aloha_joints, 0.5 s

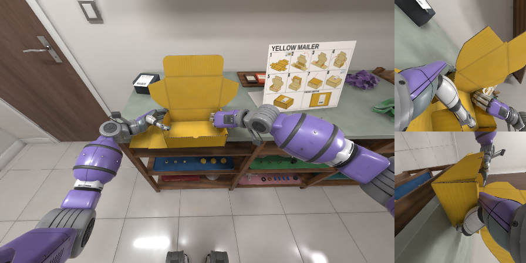R joints 72 47 -63 104 52 -35 -52, 577 -107 889, 73 -5 -68, 2 100 -5, 10, tips 14 38 122, 22 64 124, 3 63 124, -13 63 121. L joints 43 22 -5 81 97 -59 21, 554 107 929, -9 -99 -5, -98 7 18, 96, tips 15 19 120, 21 -112 121, 4 -112 122, -12 -113 119. Torso joints 438. Base. Head 0 50. Camera 159 0 1317, 64 0 -77, 0 -100 0
[0.744, 0.377, -0.086, 1.417, 1.696, -1.029, 0.366, 1.00, 0.015, 0.019, 0.120, 0.021, -0.112, 0.121, 0.004, -0.112, 0.122, -0.012, -0.113, 0.119, 1.252, 0.829, -1.103, 1.814, 0.912, -0.608, -0.905, 0.11, 0.014, 0.038, 0.122, 0.022, 0.064, 0.124, 0.003, 0.063, 0.124, -0.013, 0.063, 0.121, 0.438, 0.000, 0.000, 0.000, 0.000, 0.874]

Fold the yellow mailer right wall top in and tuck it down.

[0.749, 0.376, -0.088, 1.412, 1.695, -1.028, 0.367, 1.00, 0.015, 0.018, 0.120, 0.021, -0.112, 0.121, 0.004, -0.112, 0.123, -0.012, -0.113, 0.119, 1.226, 0.823, -1.112, 1.786, 0.883, -0.566, -0.920, 0.06, 0.016, 0.040, 0.122, 0.022, 0.061, 0.124, 0.003, 0.062, 0.124, -0.013, 0.063, 0.121, 0.438, 0.000, 0.000, 0.000, 0.000, 0.873]
